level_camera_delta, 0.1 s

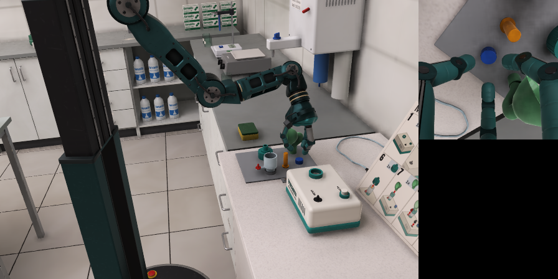R 254 614 1091, 0 100 0, -38 0 93, 38, tips 0 -27 152, 24 14 153, -24 14 153. Base. Camera 682, -3 46 89, 100 7 0

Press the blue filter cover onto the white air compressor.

R501506500500500500501t500499500i500500500m500500500
